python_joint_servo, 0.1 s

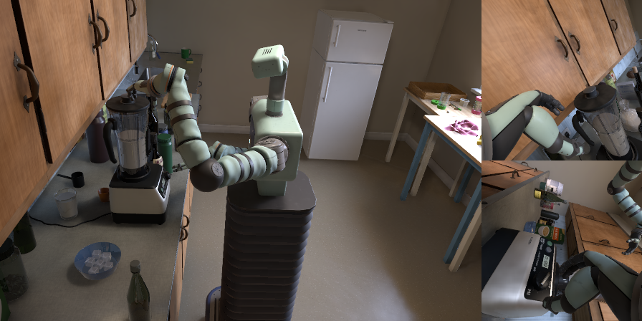R joints -9 22 -32 135 9 -35 -31, 371 -78 182, 90 0 -43, 20 88 42, 46, tips 14 11 105, 18 69 105, 3 69 106. L joints 80 69 -24 104 120 -92 68, 448 165 578, 16 -44 -88, -88 35 -33, 60, tips 13 -3 105, 17 -75 105, 4 -76 105. Torso joints 412. Base. Camera 212 1310 1036, -7 -86 -50, -100 4 7
right.servo_j([-0.164, 0.382, -0.561, 2.359, 0.156, -0.609, -0.545])
right.gripper.move(0.046)
right.move_thumb(0.014, 0.011, 0.105)
right.move_index(0.018, 0.069, 0.105)
right.move_middle(0.003, 0.069, 0.106)
left.servo_j([1.404, 1.203, -0.420, 1.817, 2.089, -1.597, 1.188])
left.gripper.move(0.060)
left.move_thumb(0.013, -0.003, 0.105)
left.move_index(0.017, -0.075, 0.105)
left.move_middle(0.004, -0.076, 0.105)
torso.move(0.412)
base.move(0.000, 0.000, 0.000)

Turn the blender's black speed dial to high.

right.servo_j([-0.192, 0.490, -0.488, 2.454, 0.232, -0.628, -0.497])
right.gripper.move(0.047)
right.move_thumb(0.013, 0.010, 0.105)
left.servo_j([1.406, 1.200, -0.422, 1.813, 2.088, -1.598, 1.186])
left.move_thumb(0.013, -0.002, 0.105)
